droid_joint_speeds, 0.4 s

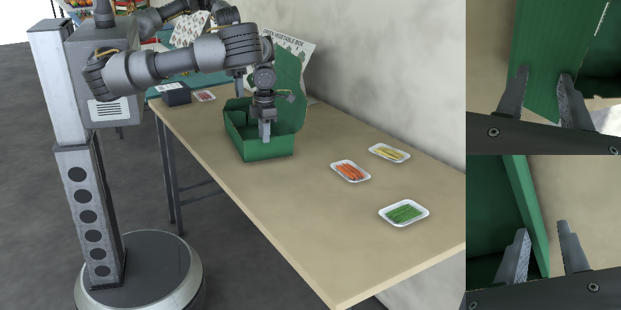R joints 107 24 -113 104 -70 12 -17, 518 -179 916, 0 1 -100, 11 -99 -1, 30. L joints 110 29 -110 116 -54 10 5, 484 110 955, 4 -33 -94, 11 -94 33, 32. Torso joints 689. Base. Camera 269 -1344 1517, 11 86 -49, 99 -14 -3

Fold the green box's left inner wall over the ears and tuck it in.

[0.00, 0.00, 0.00, 0.00, 0.00, 0.00, 0.00, 0.73, -0.15, 0.18, -0.02, 0.06, 0.14, -0.14, -0.16, 0.17, 0.000, 0.000, 0.000, 0.000]
